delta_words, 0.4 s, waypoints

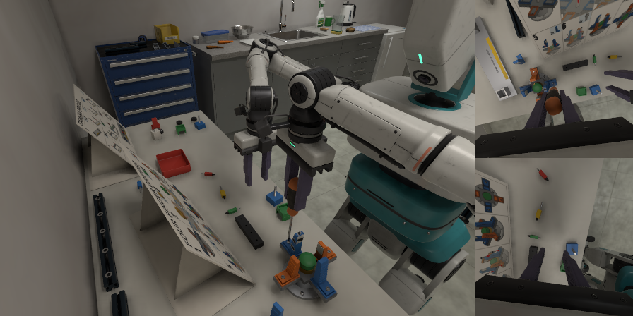R 48 514 624, -1 100 1, 88 1 47, 46. L 121 419 434, 0 100 1, -39 -1 92, 30. Base. Camera 636, -1 57 82, 100 2 0

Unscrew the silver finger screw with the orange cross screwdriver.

R right 0 L right 1 down 11 cw 5 close 30 B500500500
